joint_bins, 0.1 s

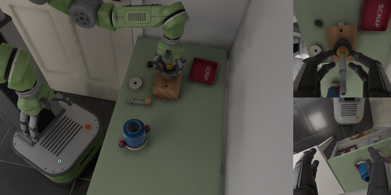R joints -17 -47 91 75 105 165 32, 373 -108 236, 0 0 -100, 0 100 0, 126, tips 18 -74 147, 18 74 147, -18 74 147, -18 -74 147. L joints 15 10 44 51 131 133 -50, 555 325 142, 0 0 -100, 97 24 0, 37, tips 19 26 146, 18 -27 147, -18 -26 146, -18 25 146. Torso joints 748. Base. Camera 824 -256 918, -29 45 -84, 85 53 0

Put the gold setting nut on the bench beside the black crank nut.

128 128 128 128 128 128 128 255 128 128 128 128 128 128 128 128 128 128 128 128 129 123 136 123 129 126 84 74 128 128 128 128 128 128 128 128 128 128 128 128 128 128 128 128
